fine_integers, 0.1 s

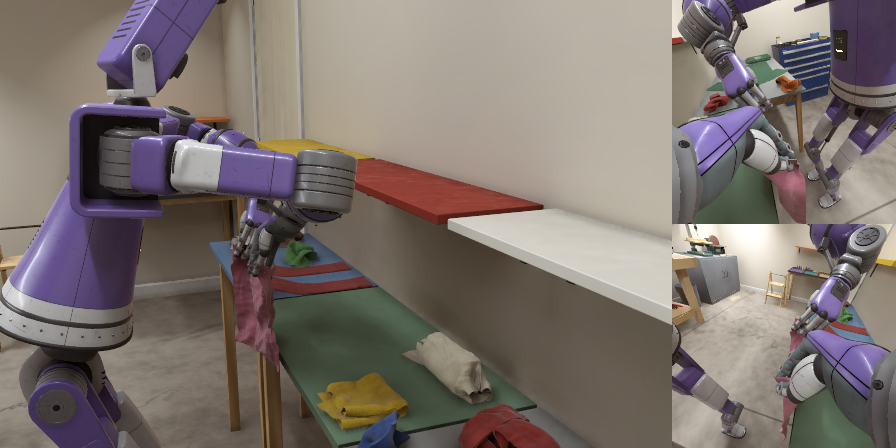R 275 42 211, -41 0 -91, 3 100 -2, 0, tips 14 41 123, 20 53 125, 4 54 124, -13 51 122. L 274 200 210, -41 0 -91, 1 100 0, 0, tips 15 -38 126, 23 -50 126, 4 -49 126, -13 -48 122. Base. Camera 17 -1287 605, 31 93 -22, 95 -32 -2
27488,4242,21074,-409,-27171,126,0,1367,4053,12291,2028,5348,12469,439,5361,12432,-1278,5106,12184,27381,20043,20964,-67,-27149,-52,0,1457,-3794,12587,2288,-4967,12553,428,-4881,12585,-1305,-4789,12226,0,0,0

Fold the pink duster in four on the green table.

27720,4149,19001,-476,-27297,141,44,1592,4805,12005,2001,4843,12277,445,5235,12372,-1191,4893,12133,27628,20127,18937,51,-27275,0,0,1622,-5514,12033,2010,-4020,12173,464,-4403,12336,-1294,-4749,12193,-13,5,-1
